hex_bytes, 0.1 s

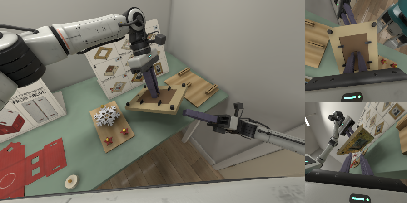R 143 405 258, -96 -15 22, -2 87 48, 32. L 12 362 327, 28 91 -31, -44 -17 -88, 13. Base. Head -4 52. Camera 1284, 0 79 62, 100 0 0

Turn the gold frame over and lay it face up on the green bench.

82672486E89994F7999F484C8057FA7BB8D06D8FF5800800800800800
